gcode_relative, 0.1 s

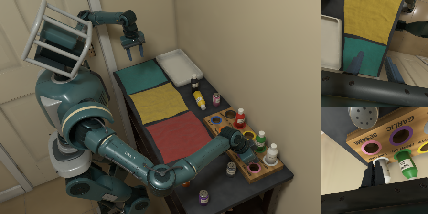R 610 -446 888, 52 -11 -84, 20 98 0, 3. L 373 246 1056, 1 -1 -100, -100 -1 -1, 50. Base. Camera 89 -1001 1897, 21 69 -69, 92 -38 -11

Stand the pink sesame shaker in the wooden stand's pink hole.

T1 G91 G1 X-1.2 Y6.8 Z5.7 A0.0 B0.0 C0.4 S13.0
